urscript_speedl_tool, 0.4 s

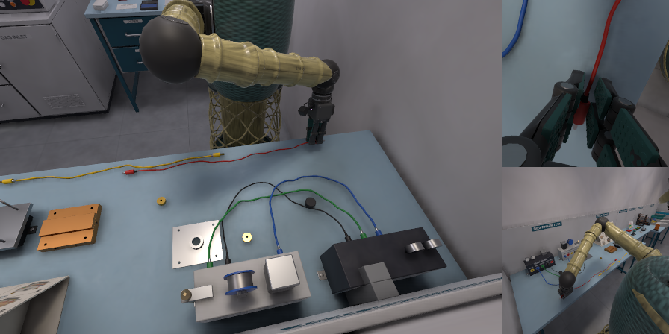R 258 639 578, 5 95 -32, -18 32 93, 14. Base. Camera 692, 3 82 57, 100 -3 0

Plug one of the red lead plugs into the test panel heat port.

speedl(in_tool([0.026, -0.098, -0.239, 0.00, -0.11, 0.11]), a=5)
rq_move(255)
set_base([0.000, 0.000, 0.000])
